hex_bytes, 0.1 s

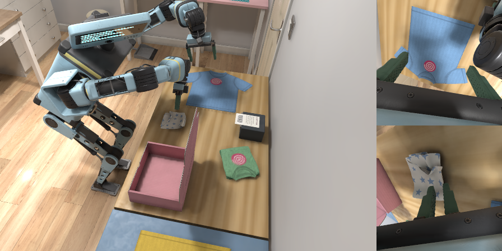R -21 987 1101, -9 83 -55, 14 56 82, 15. L 101 777 1236, 24 97 -4, -96 24 16, 110. Base. Camera 1813, 3 71 70, 100 -4 0

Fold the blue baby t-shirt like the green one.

8017E177F75F8007FEDC5800800800800800800000800800800
